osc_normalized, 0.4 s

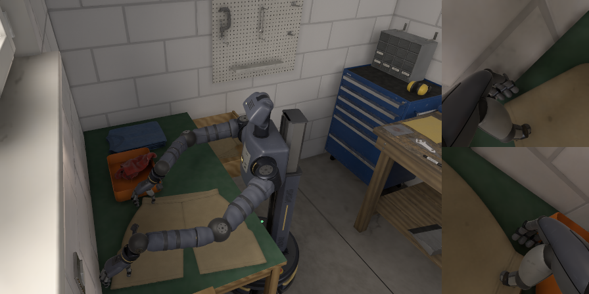R 642 78 194, -1 0 -100, 100 4 -1, 60, tips 15 10 124, 21 84 126, 4 85 125, -12 85 122, -27 87 109. L 732 470 194, 0 0 -100, -100 -4 0, 60, tips 15 -10 124, 21 -84 126, 4 -84 125, -12 -85 122, -28 -87 109. Base. Camera 458 1252 1333, -13 -81 -58, -99 16 1

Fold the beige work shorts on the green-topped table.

[0.005, 0.001, -0.066, 0.000, 0.000, 0.000, -0.23, 0.000, 0.000, 0.000, 0.000, 0.000, 0.000, 0.000, 0.000, 0.000, 0.000, 0.000, 0.000, 0.000, 0.000, 0.000, 0.005, 0.002, -0.066, 0.000, 0.000, 0.000, -0.25, 0.000, 0.000, 0.000, 0.000, 0.000, 0.000, 0.000, 0.000, 0.000, 0.000, 0.000, 0.000, 0.000, 0.000, 0.000, 0.000, 0.000, 0.000]
